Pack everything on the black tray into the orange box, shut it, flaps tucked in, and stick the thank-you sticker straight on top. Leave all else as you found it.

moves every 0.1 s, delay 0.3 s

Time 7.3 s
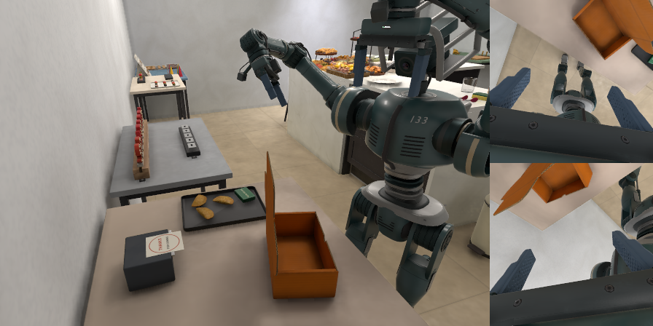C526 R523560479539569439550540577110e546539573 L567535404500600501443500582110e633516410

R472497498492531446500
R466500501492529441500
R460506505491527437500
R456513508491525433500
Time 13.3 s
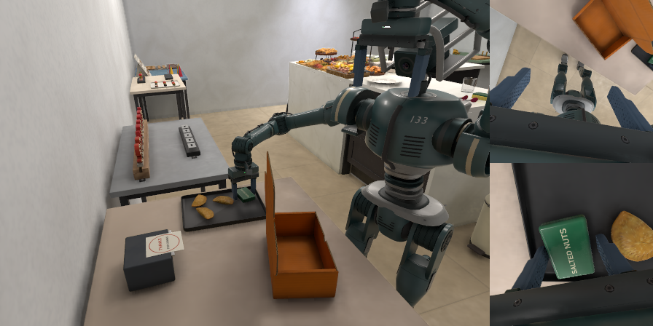C526 R494662510500600500411500455068e534609572 L567535404500600501443500582110e633516410

hold
hold
R500500500500500500497
hold
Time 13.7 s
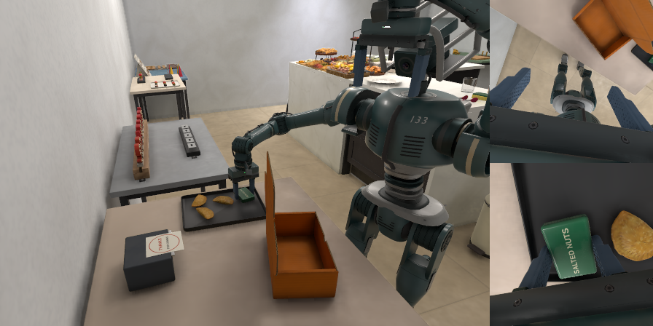C526 R494662510500600500410500456055e534609572 L567535404500600501443500582110e633516410

hold
R500494500
R501487499
R507478495
R516473490500502500500
R527473483501504500500
R536476477501505499500
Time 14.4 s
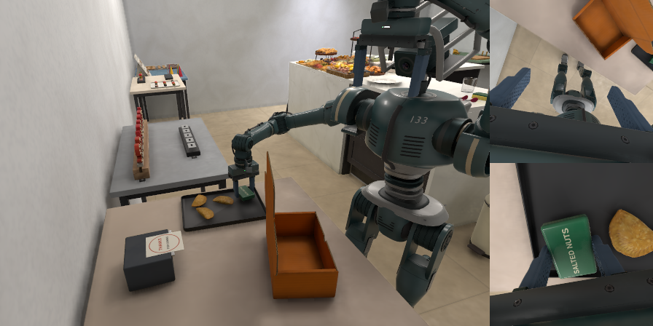C526 R495657509500600500410500456055e534607572 L567535404500600500443500582110e633516410

R542478473500506499500e492500486
R543479471500506500500e489494484
R543479470500506500500e486489480
R542479469500506499500e484486475
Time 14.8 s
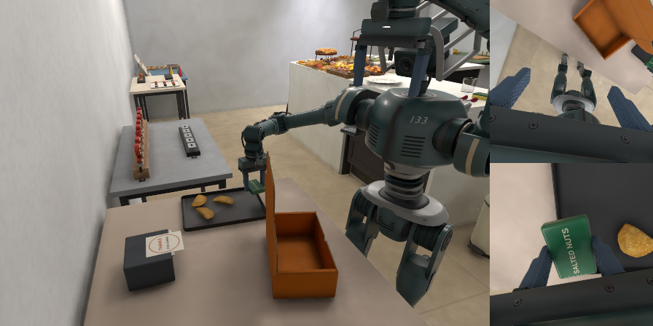C526 R508647500500600501407500462055e532607569 L567535404500600501443500582110e633516410

R540481467500506499500e483484469
R537483463500506499500e482480462
R532486457500506499500e483479454
R525488452500506500500e486479448
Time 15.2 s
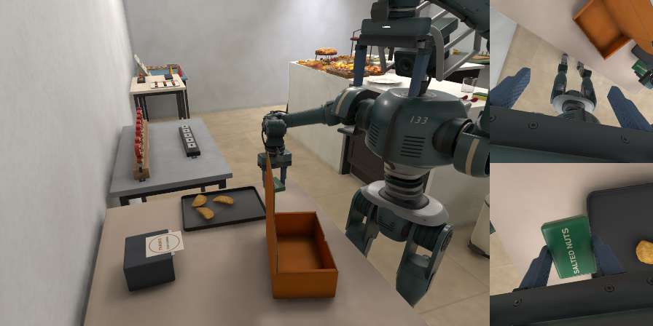C526 R525638486500600501404500470055e525602558 L567535404501600500443500582110e633516410

R517493449500506500500e491486446
R510497447499506500500e496487446
R506501444499506499500e500488447
R503501444499505500500e504490449
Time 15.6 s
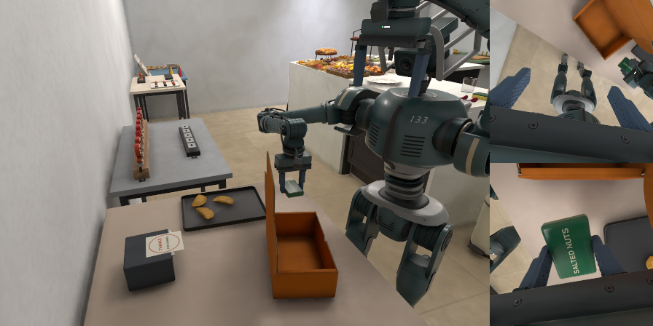C526 R535633467500600501402500479055e519594537 L567535404500600500443500582110e633516410

R501503443499505500500
R499504444499505500500
R498505444500506500500
R497505444499506500500
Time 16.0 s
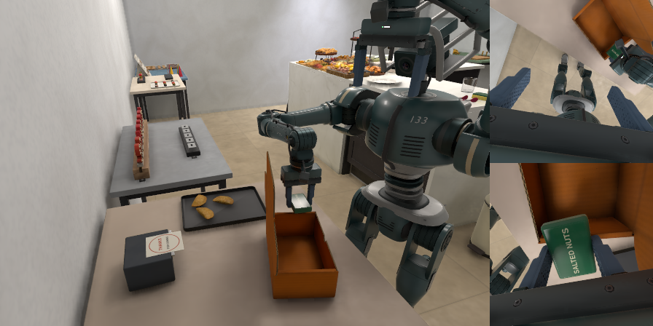C526 R537634444500600501401500487055e520590515 L567535404500600500443500582110e633516410

R497505444499505500500
R497505447499505500500
R498505459499504501500
R498504472
